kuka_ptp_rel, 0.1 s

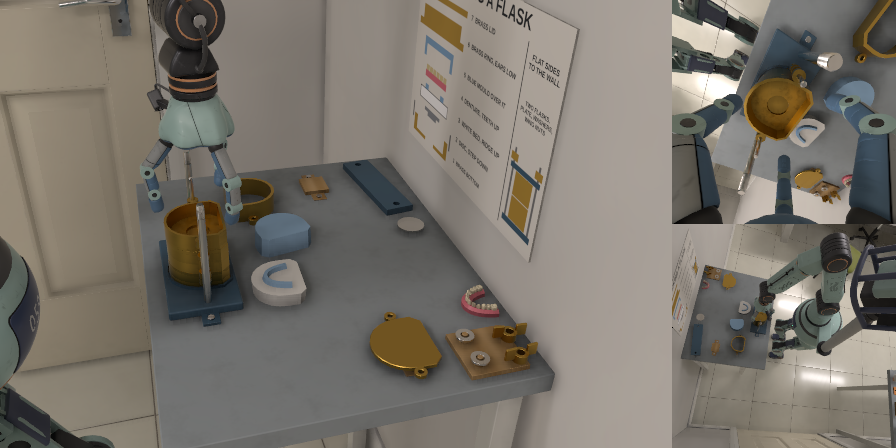R joints -10 9 137 -3 27 12, 303 53 131, 0 0 -100, 100 1 0, 105, tips 0 -60 147, 52 30 147, -53 30 147. Torso joints 280. Base. Camera 245 -788 605, 24 82 -53, 96 -27 3

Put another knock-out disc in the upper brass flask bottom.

PTP_REL {A1 0.08, A2 1.82, A3 -3.21, A4 0.55, A5 0.89, A6 -1.09}
GRIP(84.8)
SET_index({index_x -1.7, index_y -1.0, index_z 0.1})
SET_middle({middle_x 1.5, middle_y -1.9, middle_z 0.0})
